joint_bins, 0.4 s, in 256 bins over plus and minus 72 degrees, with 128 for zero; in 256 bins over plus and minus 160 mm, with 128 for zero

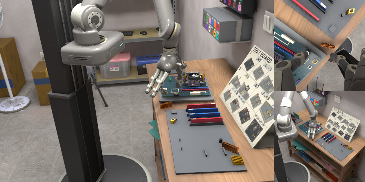R joints -58 44 -45 137 66 35 69, 402 98 95, 0 1 -100, -61 -79 -1, 69, tips 0 -47 176, 30 125 157, 0 45 178, -30 116 165. Torso joints 879. Base. Camera 713 -1104 717, -33 83 -46, 94 34 -7

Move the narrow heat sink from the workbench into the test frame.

137 134 131 132 148 128 119 117 128 128 128 128 128 128 128 128 128 128 130 127 127 128 128 128
